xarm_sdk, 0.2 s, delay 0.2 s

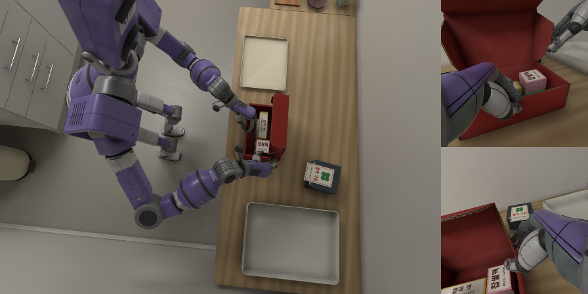R 594 -194 141, 30 64 -71, 90 -43 0, 31, tips 15 24 124, 21 73 126, 4 69 125, -12 70 121. L 515 -69 59, 18 -52 -84, -98 2 -22, 0, tips 16 -39 123, 23 -52 124, 6 -50 124, -10 -45 59. Base. Camera 428 -364 1058, -2 20 -98, 100 10 0
right.set_servo_cartesian([593.9, -193.5, 140.6, 179.9, -45.0, 64.9])
right.set_gripper_position(278)
right.move_thumb(15.0, 24.3, 124.2)
right.move_index(20.5, 72.9, 125.9)
right.move_middle(4.3, 68.5, 125.5)
right.move_ring(-12.4, 70.0, 121.4)
left.set_servo_cartesian([515.4, -69.3, 59.3, -165.3, -30.2, -98.9])
left.set_gripper_position(0)
left.move_thumb(16.1, -39.4, 123.3)
left.move_index(23.5, -51.9, 124.2)
left.move_middle(5.8, -50.1, 123.5)
left.move_ring(-10.4, -44.5, 58.6)
base.move(0.0, 0.0, 0.0)

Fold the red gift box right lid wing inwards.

right.set_servo_cartesian([607.3, -143.9, 138.6, 179.8, -45.0, 58.2])
right.set_gripper_position(256)
right.move_thumb(15.0, 24.5, 124.3)
right.move_index(21.2, 66.4, 125.1)
right.move_middle(4.3, 69.0, 125.0)
right.move_ring(-12.4, 69.6, 121.4)
left.set_servo_cartesian([515.3, -69.5, 48.9, -166.0, -30.3, -98.1])
left.set_gripper_position(4)
left.move_thumb(20.4, -76.0, 102.6)
left.move_index(19.4, -35.9, 116.1)
left.move_middle(4.2, -35.4, 114.5)
left.move_ring(-10.3, -44.1, 58.6)
base.move(0.1, 0.0, 0.0)
